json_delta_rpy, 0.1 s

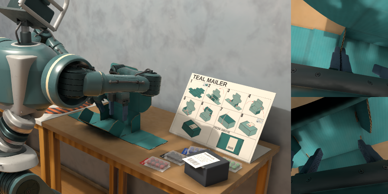R 462 -34 76, 0 0 -100, -14 -99 0, 88. L 488 104 61, 48 0 -88, -1 -100 0, 2. Base. Camera -687 -1159 684, 73 61 -31, 65 -76 4

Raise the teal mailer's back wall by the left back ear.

{"right": {"position": {"x": -4.7, "y": -6.5, "z": 9.6}, "rotation": {"roll": 0.2, "pitch": -0.2, "yaw": -7.7}, "grip": 0.79}, "left": {"grip": 0.00}}
